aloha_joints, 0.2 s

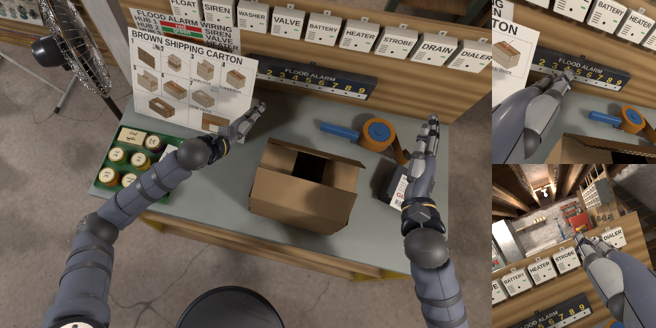R joints 37 44 -26 116 22 -46 95, 639 -179 381, 59 71 -37, 80 -50 32, 29, tips 55 104 74, 27 143 97, 5 153 102, -17 145 97, -40 124 84. L joints 39 33 -35 104 41 -56 83, 630 86 247, 21 -81 -55, -94 -31 9, 29, tips 55 -104 74, 27 -143 97, 5 -154 102, -18 -145 97, -40 -123 85. Torso joints 799. Base. Camera 263 6 992, 35 13 -93, 34 -94 -1
[0.684, 0.573, -0.606, 1.820, 0.718, -0.981, 1.456, 0.31, 0.055, -0.104, 0.074, 0.027, -0.143, 0.097, 0.005, -0.154, 0.102, -0.018, -0.145, 0.097, -0.040, -0.123, 0.085, 0.646, 0.761, -0.458, 2.021, 0.390, -0.797, 1.659, 0.31, 0.055, 0.104, 0.074, 0.027, 0.143, 0.097, 0.005, 0.153, 0.102, -0.017, 0.145, 0.097, -0.040, 0.124, 0.084, 0.799, 0.000, 0.000, 0.000]

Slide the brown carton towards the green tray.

[0.642, 0.522, -0.553, 1.862, 0.688, -1.130, 1.694, 0.30, 0.055, -0.104, 0.074, 0.027, -0.143, 0.097, 0.005, -0.153, 0.102, -0.018, -0.145, 0.097, -0.040, -0.123, 0.085, 0.620, 0.739, -0.423, 2.029, 0.585, -0.988, 1.791, 0.31, 0.056, 0.104, 0.074, 0.027, 0.142, 0.097, 0.005, 0.153, 0.102, -0.018, 0.144, 0.097, -0.040, 0.125, 0.084, 0.799, 0.000, 0.000, 0.000]
